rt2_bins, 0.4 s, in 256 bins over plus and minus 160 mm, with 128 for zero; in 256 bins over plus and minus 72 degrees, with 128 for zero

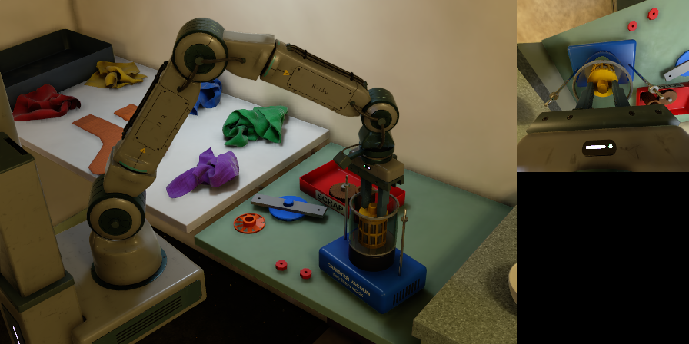R 465 -350 981, 0 -1 -100, 7 100 -1, 33. Base. Camera -426 -1059 1792, 54 65 -54, 75 -66 -5

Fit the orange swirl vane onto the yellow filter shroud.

0 127 129 146 128 128 128 178 128 128 128
